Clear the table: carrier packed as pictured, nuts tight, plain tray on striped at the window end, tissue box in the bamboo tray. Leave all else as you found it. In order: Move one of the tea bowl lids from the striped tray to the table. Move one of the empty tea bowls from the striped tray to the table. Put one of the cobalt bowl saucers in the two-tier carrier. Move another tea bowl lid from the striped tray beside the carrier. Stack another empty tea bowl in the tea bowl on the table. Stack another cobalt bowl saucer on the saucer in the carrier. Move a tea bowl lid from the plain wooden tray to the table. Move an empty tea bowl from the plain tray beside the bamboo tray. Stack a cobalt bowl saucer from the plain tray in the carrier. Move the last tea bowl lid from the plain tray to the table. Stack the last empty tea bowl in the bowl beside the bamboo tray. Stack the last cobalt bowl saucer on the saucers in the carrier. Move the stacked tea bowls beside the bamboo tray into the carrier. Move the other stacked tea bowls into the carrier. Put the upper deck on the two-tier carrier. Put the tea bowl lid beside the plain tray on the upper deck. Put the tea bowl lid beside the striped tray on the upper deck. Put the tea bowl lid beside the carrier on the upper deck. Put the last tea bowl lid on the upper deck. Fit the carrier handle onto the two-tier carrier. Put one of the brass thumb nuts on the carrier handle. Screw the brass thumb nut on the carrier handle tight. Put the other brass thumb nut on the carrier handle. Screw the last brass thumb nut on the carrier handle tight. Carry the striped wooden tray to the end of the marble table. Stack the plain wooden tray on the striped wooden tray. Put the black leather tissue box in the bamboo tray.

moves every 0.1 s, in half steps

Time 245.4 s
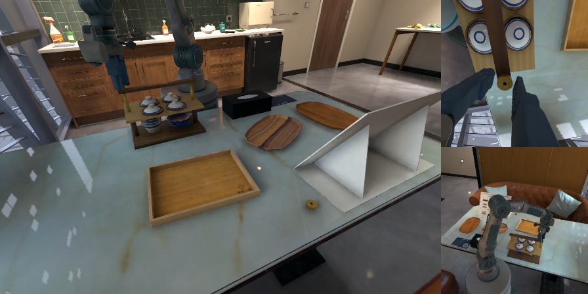C534 R408553430501599490511490401037e444450515

R516496507498388501500
R515498510499388498500
R512498514500388500500
R510498515500388500500
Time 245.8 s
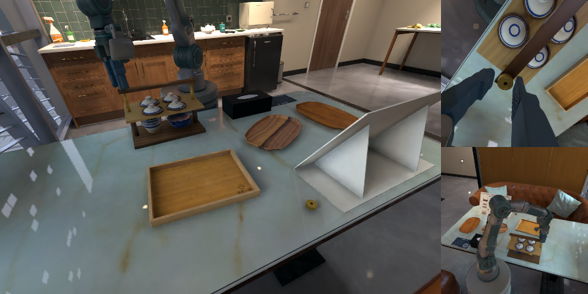C534 R411553432508599493581490442037e443450515

R510496518500388500500
R504498520502388499500
R502498520502388499500
R496498518500390500500
